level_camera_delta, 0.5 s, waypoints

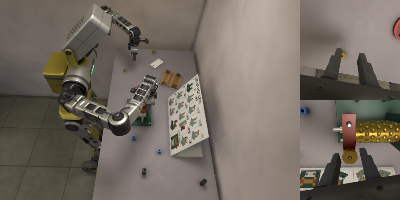R 46 993 693, 0 100 0, -21 0 98, 36. L -50 1014 1121, 0 100 0, 0 0 -100, 29. Base. Camera 1166, 5 80 59, 100 -6 0

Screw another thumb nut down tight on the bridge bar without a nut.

R500500500499378500500 L500500500 B500500500
